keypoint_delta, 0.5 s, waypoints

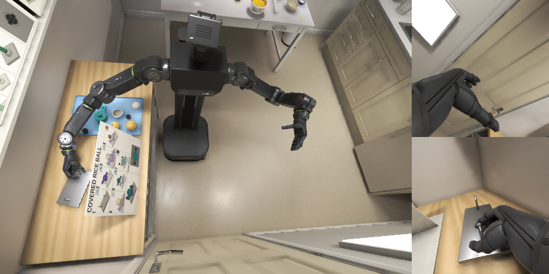R -503 1119 205, 61 64 -46, -60 0 -80, 27, tips 13 18 105, 20 57 106, 5 58 106, -8 34 55, -18 33 50. L 465 702 306, -85 2 -52, -51 -20 83, 81, tips 13 10 103, 18 -89 104, 3 -89 105, -11 -90 102, -24 -88 86. Base. Camera 1161, 14 92 38, 99 -15 0

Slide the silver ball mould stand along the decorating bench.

R500500500487500483513500517t500511499i499487499m500488499r500500500l500500500 L500500500500500500500500500 B500500500
